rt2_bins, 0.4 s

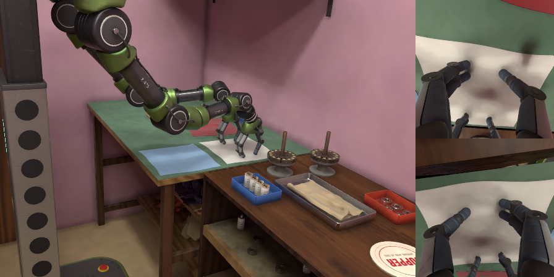R 718 -85 818, -1 0 -100, -100 2 1, 50, tips 0 -34 146, 12 33 147, -12 33 146. L 722 76 818, -2 0 -100, 100 1 -2, 50, tips 0 34 145, 12 -33 147, -12 -33 147. Base. Camera -219 -1342 1445, 47 81 -35, 87 -48 6

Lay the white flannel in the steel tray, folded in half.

0 127 128 126 128 128 128 154 128 128 128 128 128 128 128 128 128 127 128 125 128 128 128 153 128 128 128 128 128 128 128 128 128 128 128 128
